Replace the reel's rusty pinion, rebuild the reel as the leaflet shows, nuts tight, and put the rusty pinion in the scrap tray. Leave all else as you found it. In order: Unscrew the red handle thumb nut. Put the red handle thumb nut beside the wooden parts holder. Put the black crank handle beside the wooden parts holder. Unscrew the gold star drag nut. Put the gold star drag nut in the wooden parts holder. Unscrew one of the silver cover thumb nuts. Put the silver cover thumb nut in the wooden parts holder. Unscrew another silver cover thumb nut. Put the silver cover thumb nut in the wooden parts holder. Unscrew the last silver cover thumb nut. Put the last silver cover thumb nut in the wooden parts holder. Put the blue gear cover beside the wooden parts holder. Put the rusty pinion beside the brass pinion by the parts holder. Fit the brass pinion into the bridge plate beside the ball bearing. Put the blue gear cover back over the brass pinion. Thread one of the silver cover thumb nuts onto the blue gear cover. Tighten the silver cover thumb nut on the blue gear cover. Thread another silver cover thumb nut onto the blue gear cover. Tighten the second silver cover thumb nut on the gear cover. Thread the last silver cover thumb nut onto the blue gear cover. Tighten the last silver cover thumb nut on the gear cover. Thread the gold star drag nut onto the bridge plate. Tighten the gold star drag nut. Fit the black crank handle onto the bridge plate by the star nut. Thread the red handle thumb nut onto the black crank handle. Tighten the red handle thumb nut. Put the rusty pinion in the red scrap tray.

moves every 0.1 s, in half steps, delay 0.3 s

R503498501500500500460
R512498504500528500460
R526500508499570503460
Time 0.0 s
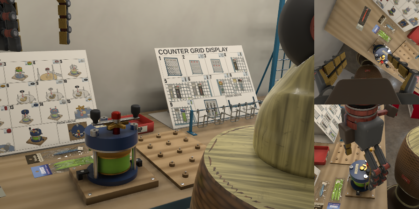C515 R450514400501600500537500593132e535393365

R538506512499602503500
R548514515500612500460
R548522517500612500460
R548528517500612500460
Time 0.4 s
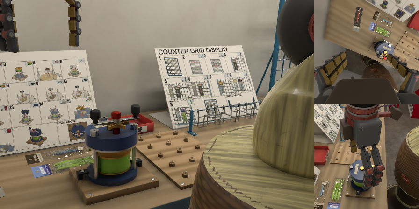C515 R453514401500600500564500577128e537393365

R548528517500612500460
R548528517500610500460
R548526517498610501460
R548528515498612501460
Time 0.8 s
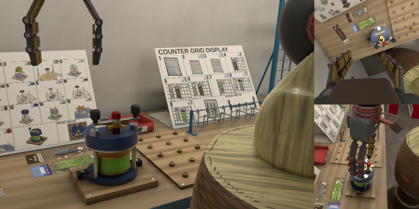C515 R462520404500600500600500507094e541393365

R548526515499612498460
R548528515499612498462
R548530515500612500500
R546530516500612500500
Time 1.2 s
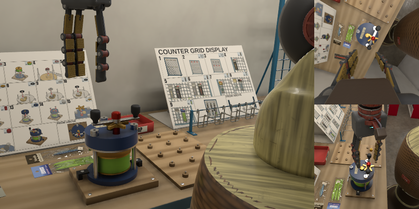C515 R471526408499600499575500434057e544393365

R543532513500610500500
R536536511499608498500
R524532507501580497500
R511522502502540499500
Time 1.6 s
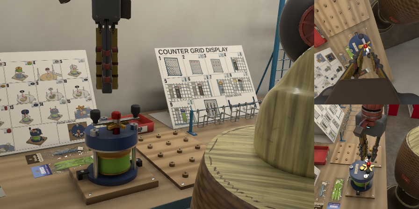C515 R481532411499600499505499400024e545393366

R504510501
hold
hold
hold
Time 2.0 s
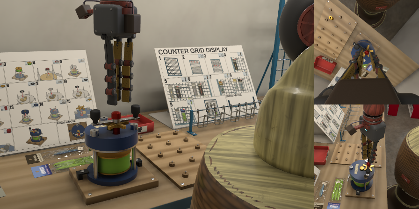C515 R484539412500600500460500408024e544394368

R500498500
hold
hold
hold
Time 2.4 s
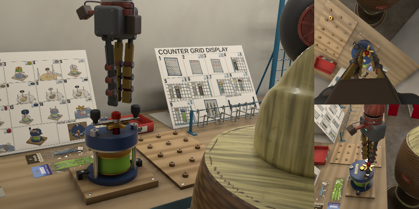C515 R485539412500600500460500408024e544395368

hold
hold
R504496499
R504494501
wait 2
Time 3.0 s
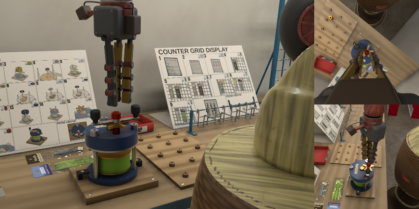C515 R484539412500600500460500408024e543395368

hold
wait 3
R499506498
R497518497
R497528497
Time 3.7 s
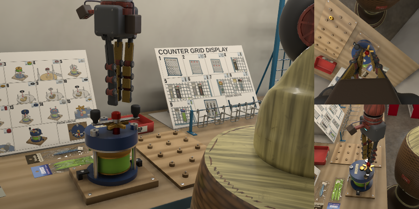C515 R485538412500600500460500408024e544394368

R500532500
R502526499
R504516499
R502504499
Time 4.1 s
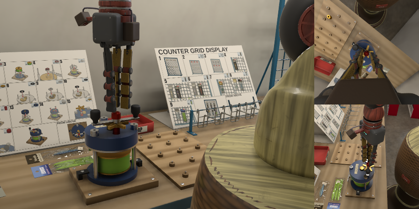C515 R484543412500600500460500408024e541396369

hold
hold
R502498499500500500486
hold
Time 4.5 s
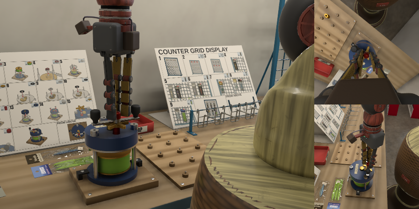C515 R484546412500600500460500408024e539397371

hold
hold
hold
hold
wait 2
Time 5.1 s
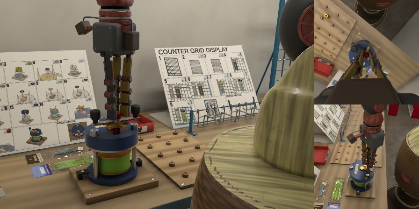C515 R484546412500600500460500408018e538397371

hold
hold
hold
hold
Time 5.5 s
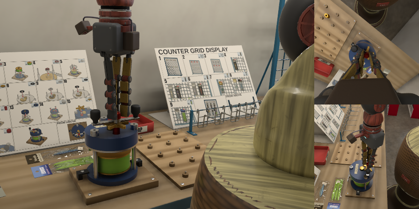C515 R484546412500600500461500408017e538397371

R504496499500454500500
R504496499500408500500
R504496499500382500500
R504496499500382500500
R504496499502382499500
R504496499502382499500
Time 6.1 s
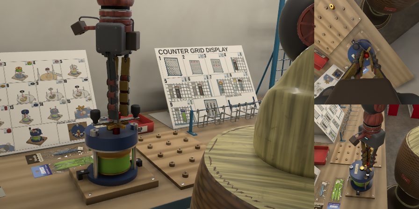C515 R484546412500600500490500401017e539397371

R504496499502380499500
R502496499500380500500
R502496499500382500500
R502496499500382500500
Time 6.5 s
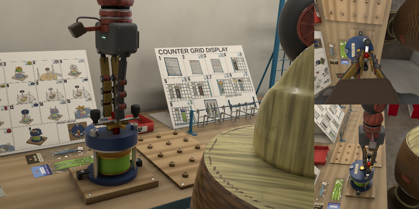C515 R484546412500600500567500426017e539397371

R502496499500382500500
R502496499500382500500
R502496499502382499500
R502496499503382501500
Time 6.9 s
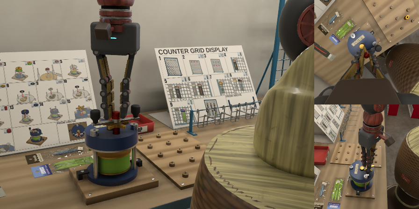C515 R484546412500600500600500500017e539397371

R502496499500380500500
R502496499500382500500
R502496499500382500500
R502496499502382499500
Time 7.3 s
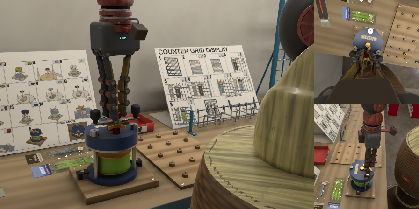C515 R484546412500600500568500574017e539397371

R502496499502380499500
R502496499502382499500
R502496499501382502500
R502496499501382502500
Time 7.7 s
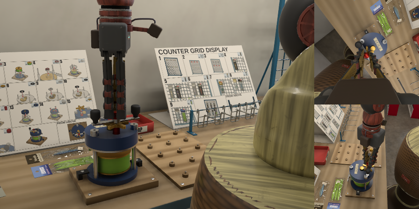C515 R484546412500600500491500600017e539397371

R504496499503382501500
R504496499502382499500
R504496499502380499500
R504496499500380500510
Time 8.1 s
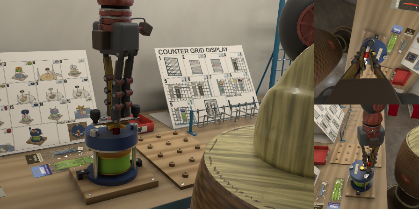C515 R484546412500600499420500560017e539397371

R504496499500382500507
R504496499502390499500
R504496499502428499500
R502498499500470500500
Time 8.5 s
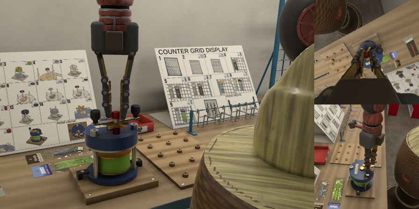C515 R484546412500600500402500480017e539397371

R500498500
hold
hold
hold
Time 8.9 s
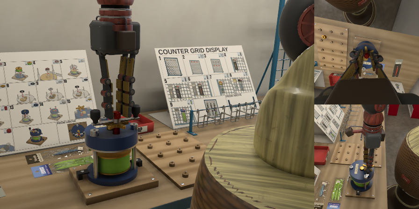C515 R484546412500600500425500434024e539397371

R504496499501546502500
R502498499500594500500
R502498499500618500500
R503498501500618500500
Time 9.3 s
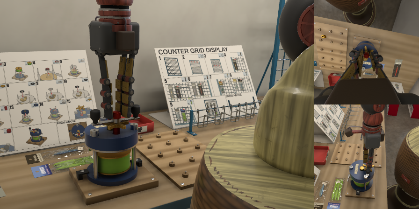C515 R484546412500600500425500434024e539397371

R503496501498618501500
R503496501498618501500
R502498499500618500500
R502498499500618500500
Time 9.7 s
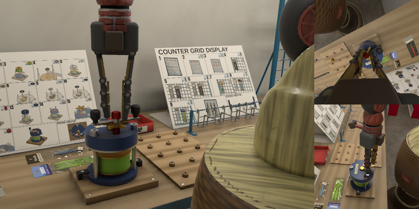C515 R484546412500600500400500500024e539397371

R502498499500618500500
R503496501500618500500e494498506
R504498501498618501500
R502498499498618501500
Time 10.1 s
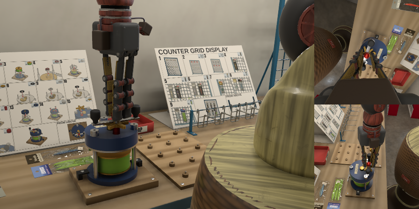C515 R484546412500600500433500574024e539397371

R504498499498618501500
R502496499500618500500
R504496499500618500500
R502498499500618500500
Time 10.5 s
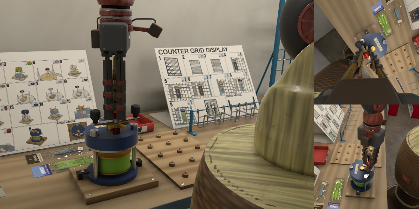C515 R484546412500600500510500600024e538397372

R502498499498618501500
R502498499498618501500
R504496499498620501500
R504496499500620500500
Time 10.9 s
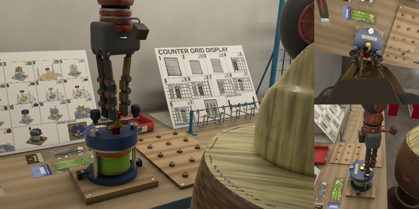C515 R484546412500600500580500560024e539397371

R502496499500618500500
R502498499500618500500
R502498499498618501500
R502498499498618501486
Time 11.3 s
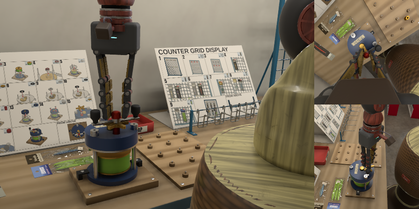C515 R484546412500600500598500480024e539397371

R502496499500618500500
R502496499500610500500
R502498499500572500500
R502498499
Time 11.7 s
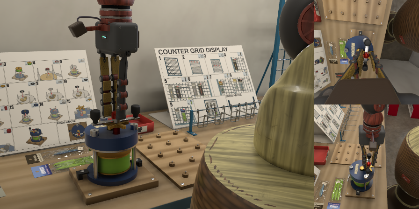C515 R484546412500600499552500414024e539397371

R502498499500504500500
hold
hold
R502498499500500500500
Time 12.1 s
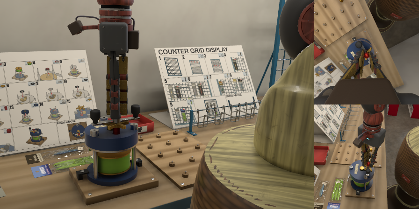C515 R484546412500600500501500400018e539397371

hold
hold
R502498499500454500500
R502498499500408500500
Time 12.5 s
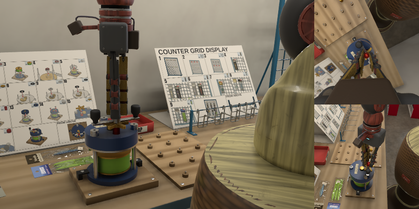C515 R484546412500600500501500400017e539397371

R504498499500384500500
R502498499500382500500
R502498499500380500500
R502498499503382501500
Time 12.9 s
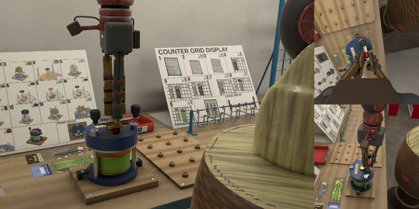C515 R484546412500600500541500409017e539397371

R502498499503382501500
R502498499500382500500
R502498499500382500500
R502498499500382500500
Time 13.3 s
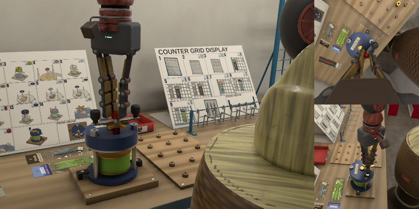C515 R484546412500600500591500459017e539397371

R502498499500380500500
R502498499500382500500
R502498499502382499500
R502498499502382499500
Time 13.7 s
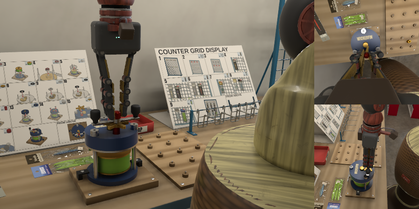C515 R484546412500600500587500549017e539397371

R502498499502380499500
R502498499500382500500
R502498499500382500500
R502498499502382499500
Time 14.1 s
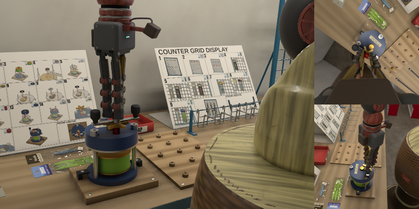C515 R484546412500600500522500598017e539397371

R504498499503380501500
R504498499501380502500
R504498499500382500500
R504498499502382499500
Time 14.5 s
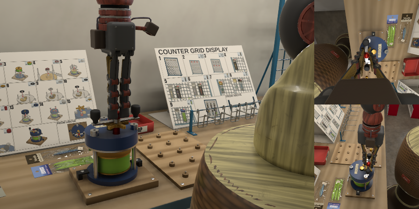C515 R484546412500600500442500582017e539397371

R504498499502382499500
R504498499502382499510
R504498499500382500507
R504498499500388500500
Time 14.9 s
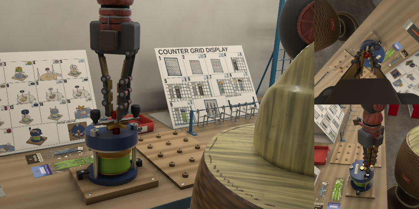C515 R484546412500600500401500512017e539397371

R504498499500428500500
R502498499500470500500
hold
hold
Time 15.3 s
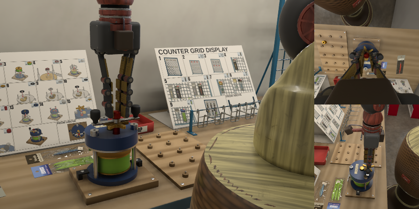C515 R484546412500600500422500438019e539397371

hold
R502496499
hold
hold
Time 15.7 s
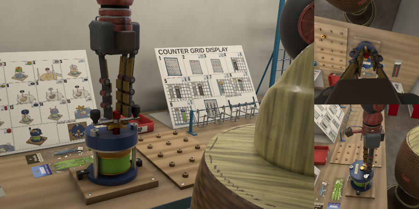C515 R484546412500600499425500433024e539397371

hold
R503498501500546500500
R503498501500592500500
R502498499500618500500
R502496499500618500500
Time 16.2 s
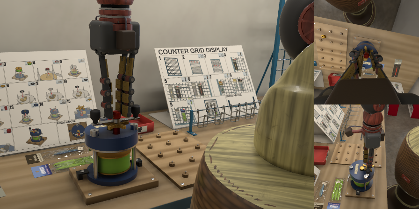C515 R484546412500600499425500434024e539397371

R502496499500618500500
R503496501500618500500
R503498501500618500500
R503498501500618500500
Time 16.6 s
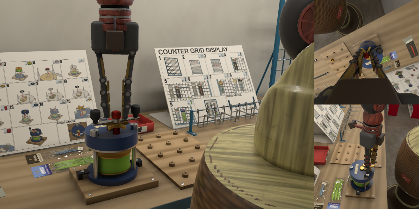C515 R484546412500600500400500500024e539397371

R502498499498618501500
R502498499498620501500
R502498499500620500500
R504496499500618500500
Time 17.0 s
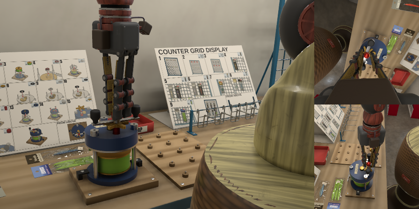C515 R484546412500600500432500574024e539397371

R504496499500618500500
R503496501498618501500
R503498501498618501500
R502498499500618500500
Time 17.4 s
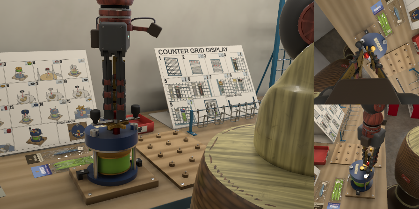C515 R484546412500600500499500600024e539397371

R504498499500618500500
R502496499500618500500
R502496499498618501500
R502498499498618501500
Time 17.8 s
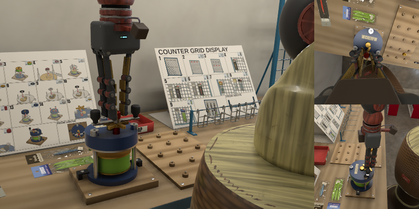C515 R484546412500600500580500560024e539397371

R502498499500618500500
R502498499500618500500
R502496499500618500500
R502498499500618500486
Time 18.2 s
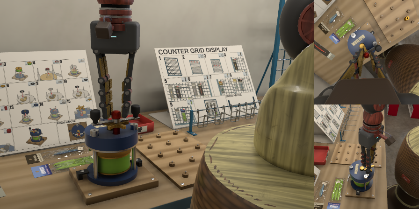C515 R484546412500600500598500481024e539397371

R502498499500618500500
R502498499501612502500
R502496499501572502500
R502496499500530500500
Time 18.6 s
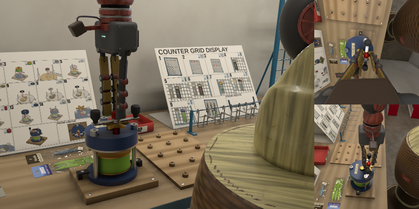C515 R484546412500600500561500420024e539397371

hold
hold
hold
hold
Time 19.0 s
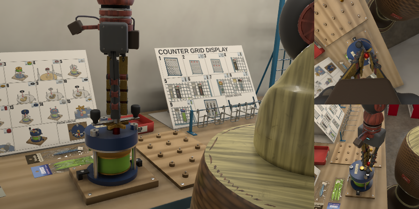C515 R484546412500600500501500400018e539397371

R502496499501456502500
R502496499501414502500
R502496499500392500500
R502496499500390500500
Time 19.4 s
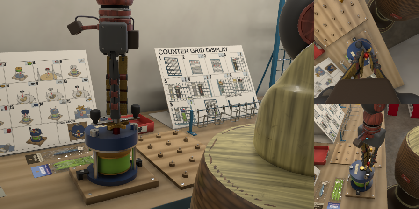C515 R484546412500600500501500400017e539397371

R502496499500390500500
R502496499500390500500
R502496499500390500500
R502496499500390500500
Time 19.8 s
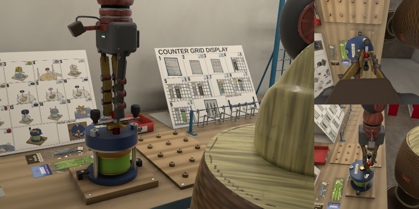C515 R484546412500600500563500423017e539397371

R502496499503390501500
R502496499503390501500
R502496499500390500500
R502496499500390500500
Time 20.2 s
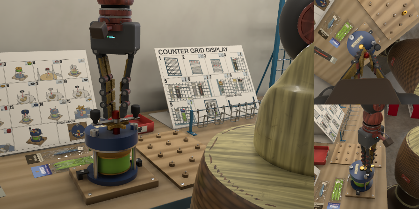C515 R484546412500600500599500489017e539397371

R502496499500390500500
R502496499502390499500
R502496499502390499500
R502496499502388499500
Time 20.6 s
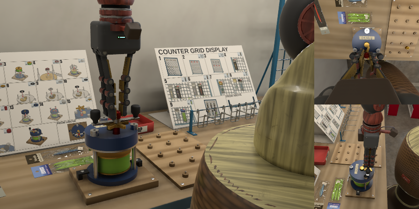C515 R484546412500600500579500562017e539397371

R502496499500388500500
R502496499500390500500
R504496499502390499500
R504496499502390499500
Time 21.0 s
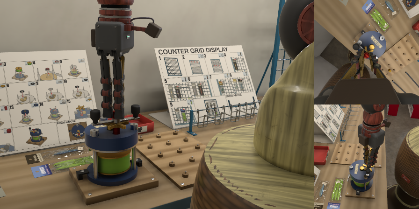C515 R484546412500600500513500599017e539397371

R504496499502390499500
R504496499500390500500
R504496499500390500500
R504496499500390500500
